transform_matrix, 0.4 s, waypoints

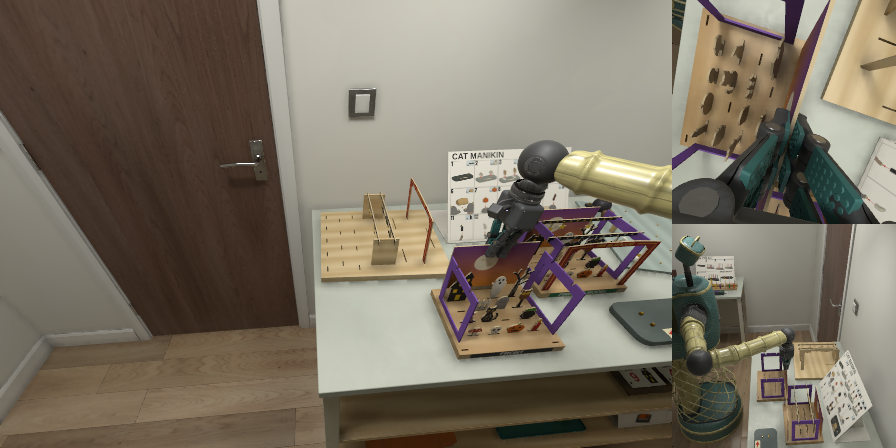R 605 -490 172, -2 10 -100, 100 -8 -3, 3. Base. Camera 136 -15 672, 78 -13 -61, -16 -99 0
matrix: 0.078 0.997 -0.019 0.605 0.992 -0.075 0.098 -0.490 0.096 -0.027 -0.995 0.172; gripper: 0.003
base: 0.000 0.000 0.000

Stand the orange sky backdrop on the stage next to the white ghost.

matrix: 0.077 0.997 -0.019 0.606 0.992 -0.075 0.097 -0.489 0.096 -0.027 -0.995 0.168; gripper: 0.000
